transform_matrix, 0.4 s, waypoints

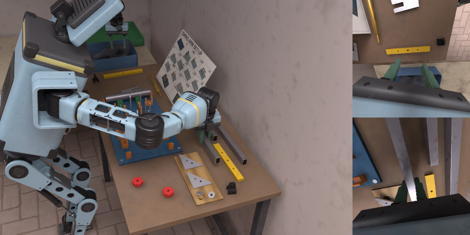R 600 -315 49, 0 0 -100, 100 2 0, 20. L 390 389 178, -1 0 -100, -97 26 1, 54. Base. Camera 92 -1390 1036, 27 76 -60, 95 -32 2
right matrix: -0.020 1.000 0.001 0.600 1.000 0.020 0.000 -0.315 0.000 0.001 -1.000 0.049; gripper: 0.020
left matrix: -0.259 -0.966 -0.006 0.390 -0.966 0.259 0.002 0.389 0.000 0.006 -1.000 0.178; gripper: 0.054
base: 0.000 0.000 0.000

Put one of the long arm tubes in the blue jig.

right matrix: -0.021 1.000 0.002 0.553 1.000 0.021 0.000 -0.277 0.000 0.002 -1.000 0.140; gripper: 0.000
left matrix: -0.259 -0.966 -0.006 0.389 -0.966 0.259 0.001 0.389 0.000 0.006 -1.000 0.178
